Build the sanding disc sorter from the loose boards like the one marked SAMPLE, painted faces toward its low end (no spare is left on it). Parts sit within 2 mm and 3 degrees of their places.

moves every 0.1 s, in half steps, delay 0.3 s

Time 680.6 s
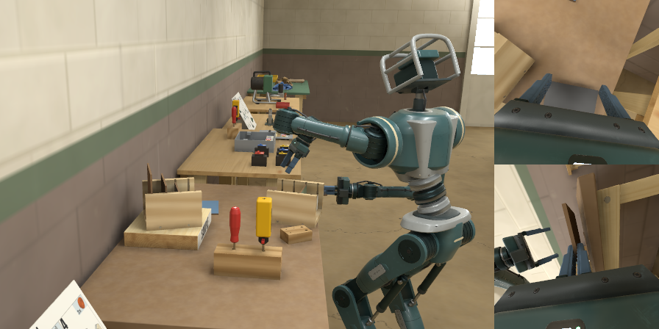C515 R574664774400501507501600500005e702665786 L539640768449586493488500599090e533579705

hold
hold
R500488500
R500472500
R500448500
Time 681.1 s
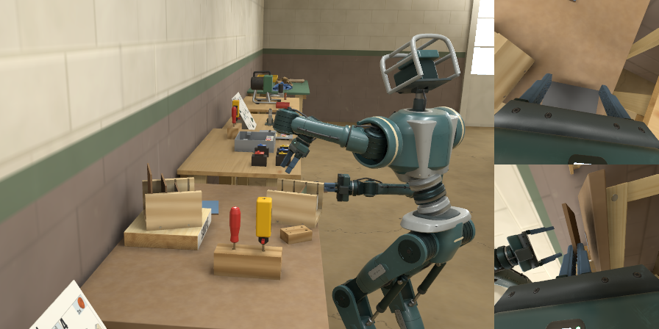C515 R574662774400500507500600500005e701664789 L539640768449586493488500599090e533579705

R500432500
R501442499
R501460499
R500480500
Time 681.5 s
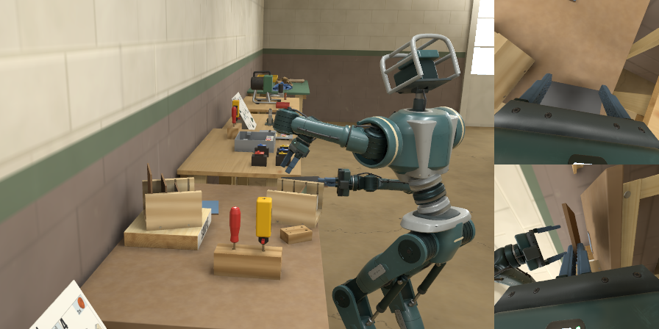C515 R574654774400500507500600500005e699662794 L539640768449586493488500599090e533579705

hold
hold
hold
R500494500 L500496500
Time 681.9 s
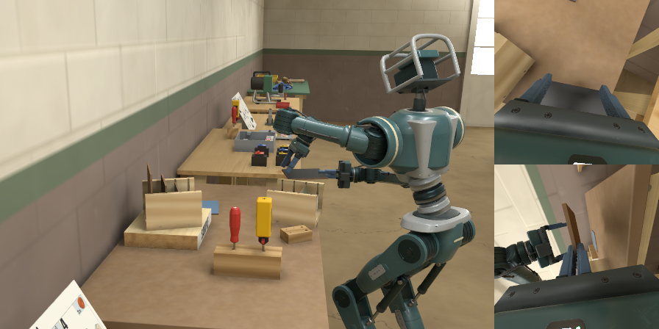C515 R574647774400500507500600500005e697658800 L539640768449586493488500599090e533579705

R500484500e499484504 L500486500e499486499
R500470500e500468503 L500472500e499470499
R500458500e500458500 L500458500e500458500
R501450499e497454503 L500448500e500454497
R500448500e497454503 L500448500e500454497
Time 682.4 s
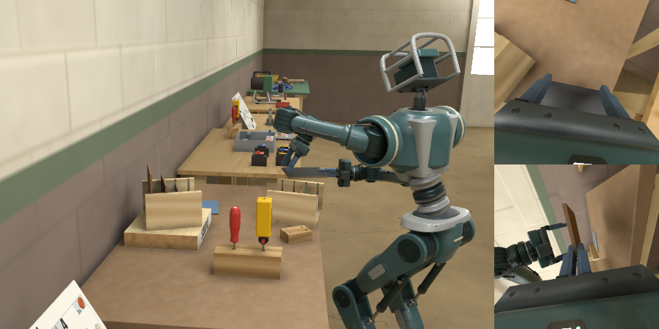C515 R574644774400500507500600500005e696657801 L539638768449586493488500599090e533578705

R500450500e499456501 L500452500e500454497
R500456500e500460500 L501458499e500458500
R500458500e500460500 L500460500e500458500
R500460500e501460499 L500462500e500460500
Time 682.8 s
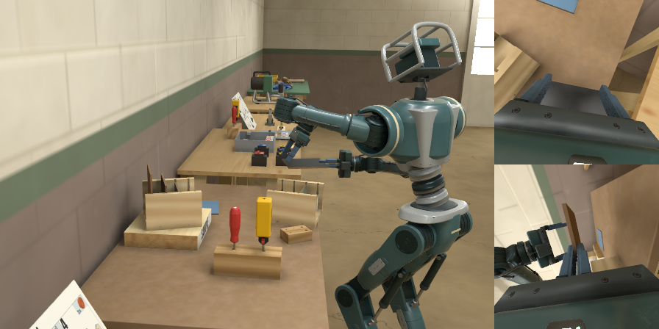C515 R574634774400500507500600500005e696647802 L539628768449586494488500599090e533569705

R500460500e501460496 L500460500e500460500
R500458500e501458496 L500458500e500458500
R500456500e500458497 L500458500e500456500
R500462500e501462496 L500464500e500460500
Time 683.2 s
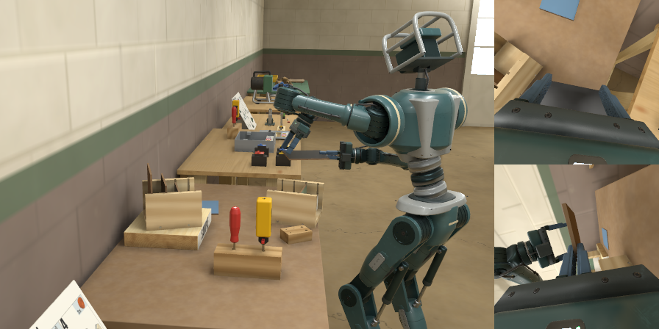C515 R574625774400500507500600500005e696639802 L539619768449586493488500599090e533560705

R500472500e506466491 L500474500e499466501
Re506482491 L500488500
hold
L500500500
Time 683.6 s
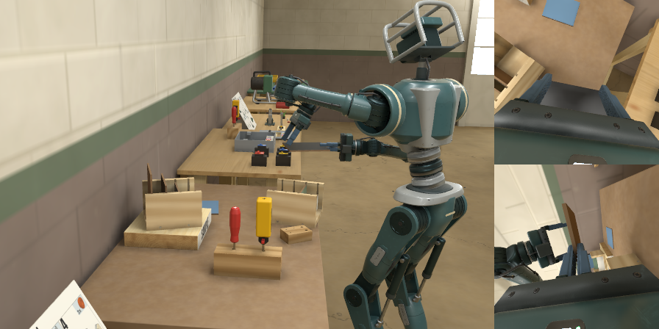C515 R574617774400500507500600500005e696630802 L539610768449585493488500599090e533551705

R500496500
hold
hold
B500500504
